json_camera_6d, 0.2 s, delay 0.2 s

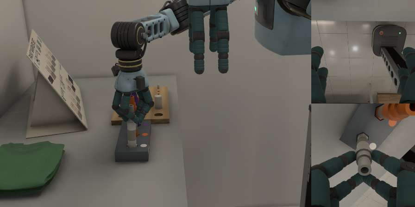R -56 37 1102, 5 93 37, 82 -25 52, 18, tips 18 -16 130, 19 18 131, -19 5 126, -19 -5 126. L 87 -83 703, 4 93 37, 2 -37 93, 112, tips 19 66 131, 19 -66 131, -19 -66 131, -19 66 131. Base. Camera 560, -4 -93 -37
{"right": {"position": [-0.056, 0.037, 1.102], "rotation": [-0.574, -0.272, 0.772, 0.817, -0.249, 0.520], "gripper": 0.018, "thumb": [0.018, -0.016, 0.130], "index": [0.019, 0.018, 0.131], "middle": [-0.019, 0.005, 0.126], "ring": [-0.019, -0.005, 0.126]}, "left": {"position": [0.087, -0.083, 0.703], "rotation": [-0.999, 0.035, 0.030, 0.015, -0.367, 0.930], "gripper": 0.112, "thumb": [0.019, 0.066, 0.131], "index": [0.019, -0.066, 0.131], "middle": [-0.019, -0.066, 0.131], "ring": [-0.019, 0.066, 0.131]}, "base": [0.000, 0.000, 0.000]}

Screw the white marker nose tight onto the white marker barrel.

{"right": {"position": [-0.077, 0.039, 1.100], "rotation": [0.446, -0.341, 0.827, 0.894, 0.128, -0.430], "gripper": 0.003, "thumb": [0.018, 0.008, 0.119], "index": [0.019, -0.019, 0.109], "middle": [-0.019, -0.017, 0.112], "ring": [-0.019, 0.016, 0.112]}, "left": {"position": [0.087, -0.083, 0.703], "rotation": [-0.999, 0.035, 0.030, 0.015, -0.366, 0.930], "gripper": 0.112, "thumb": [0.019, 0.066, 0.131], "index": [0.019, -0.066, 0.131], "middle": [-0.019, -0.066, 0.131], "ring": [-0.019, 0.066, 0.131]}, "base": [0.000, 0.000, 0.000]}
